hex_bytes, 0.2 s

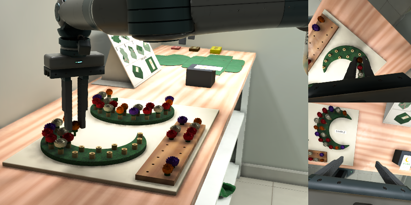R 124 214 1562, 0 100 0, 29 0 96, 128. L -172 347 996, 0 100 0, -85 0 -53, 22. Base. Camera 1317, 1 28 96, 100 -4 0

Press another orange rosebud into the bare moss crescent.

8008008008008008000008018048FE800800800FFF800800800
